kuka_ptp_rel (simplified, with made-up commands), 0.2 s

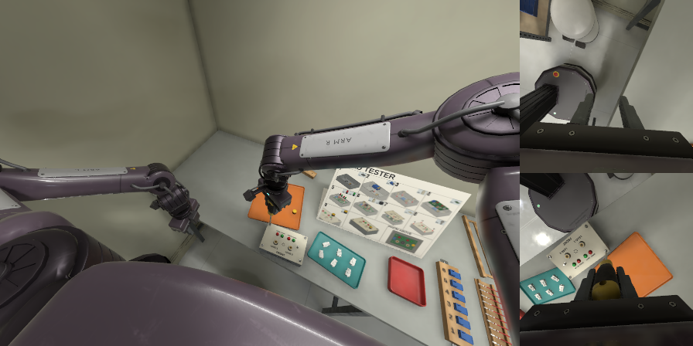R joints 111 -10 -124 88 -52 21 -137, 420 92 206, -1 1 -100, 55 83 0, 33. L joints 85 87 -121 121 -57 -18 35, 291 366 103, 0 0 -100, 99 12 0, 42. Torso joints 829. Base. Head 20 50. Camera 127 30 755, 60 22 -77, 34 -94 0

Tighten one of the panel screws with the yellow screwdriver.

R: PTP_REL {A1 -2.11, A2 0.77, A3 1.65, A4 -0.87, A5 -2.57, A6 -1.61, A7 9.73}
R: GRIP(0.5)
